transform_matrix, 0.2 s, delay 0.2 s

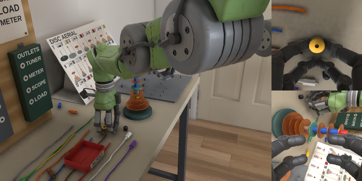R 573 -130 160, 28 79 -54, 23 49 84, 31, tips 18 -24 130, 18 24 130, -18 24 130, -18 -24 130. L 566 81 15, 0 0 -100, 53 -85 0, 20, tips 18 18 146, 18 -18 146, -18 -6 146, -18 5 146. Base. Camera -74 488 520, 69 -57 -44, -65 -76 -4
right matrix: -0.933 0.230 0.277 0.573 0.356 0.491 0.795 -0.130 0.047 0.840 -0.540 0.160; gripper: 0.031; thumb: 0.018 -0.024 0.130; index: 0.018 0.024 0.130; middle: -0.018 0.024 0.130; ring: -0.018 -0.024 0.130
left matrix: 0.849 0.529 -0.001 0.566 0.529 -0.849 0.000 0.081 -0.001 -0.001 -1.000 0.015; gripper: 0.020; thumb: 0.018 0.018 0.146; index: 0.018 -0.018 0.146; middle: -0.018 -0.006 0.146; ring: -0.018 0.005 0.146
base: 0.000 0.000 0.000

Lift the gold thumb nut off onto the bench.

right matrix: -0.667 0.698 0.261 0.573 0.556 0.233 0.798 -0.131 0.496 0.677 -0.543 0.171; gripper: 0.032; index: 0.018 0.023 0.130; middle: -0.018 0.023 0.130; ring: -0.018 -0.023 0.130
left matrix: 0.849 0.529 -0.001 0.567 0.529 -0.849 0.000 0.081 -0.001 -0.001 -1.000 0.014; gripper: 0.005; thumb: 0.018 0.007 0.142; index: 0.018 -0.003 0.141; middle: -0.018 0.009 0.139; ring: -0.018 -0.010 0.139
